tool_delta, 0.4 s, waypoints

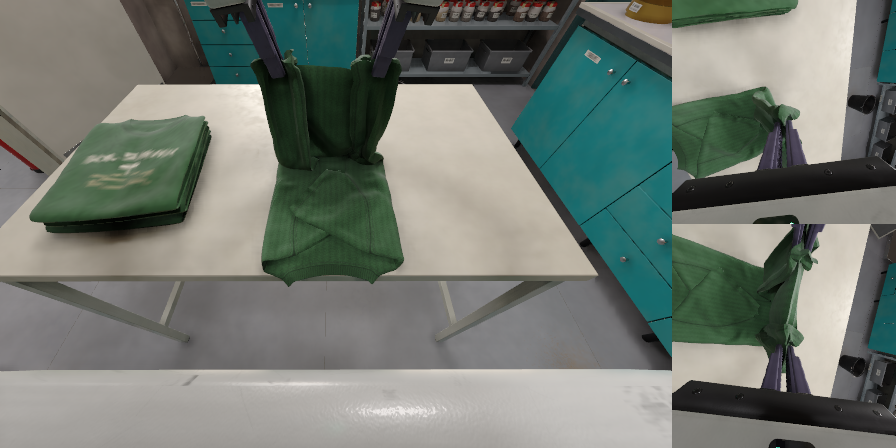R 76 187 470, -14 92 36, -3 -37 93, 8. L -104 187 468, 14 92 37, -3 -37 93, 8. Base. Head 0 55. Camera 1224, 0 82 58, 100 0 0

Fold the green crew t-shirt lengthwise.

R499466508499500500499 L501466509500501500499 B500500500
